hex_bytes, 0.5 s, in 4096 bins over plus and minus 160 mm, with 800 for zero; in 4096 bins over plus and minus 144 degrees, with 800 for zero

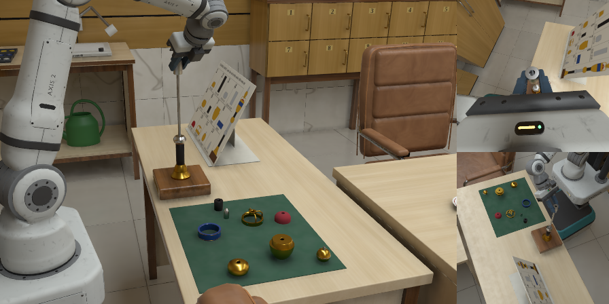R -135 279 1325, -43 71 56, 80 0 60, 23. Camera 651, 0 37 93, 100 -1 0

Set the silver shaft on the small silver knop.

4F0803B22800800800E23
